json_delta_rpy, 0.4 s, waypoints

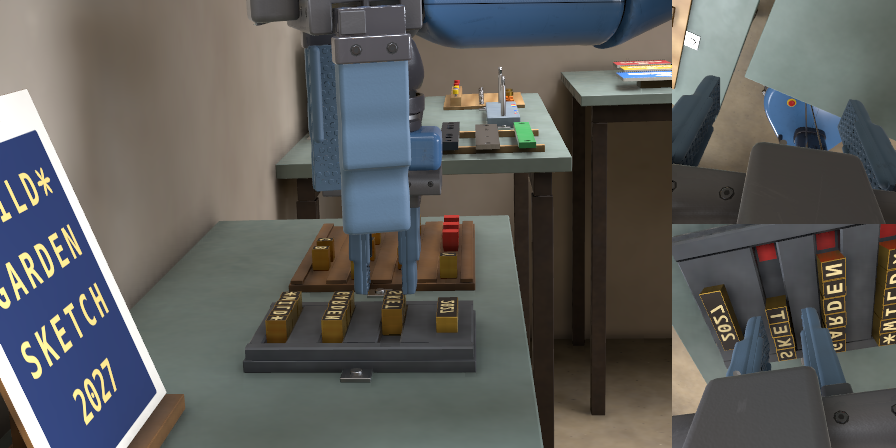R 471 -100 878, 1 0 -100, 97 -26 1, 28. L 550 265 1028, 0 0 -100, 0 -100 0, 94. Base. Camera 630 779 1125, -13 -97 -22, -99 14 -5

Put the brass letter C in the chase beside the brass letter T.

{"right": {"position": {"x": 6.5, "y": -86.8, "z": 7.8}, "rotation": {"roll": 0.0, "pitch": 0.7, "yaw": 0.0}}, "left": {"position": {"x": 0.0, "y": -0.2, "z": 0.2}}}
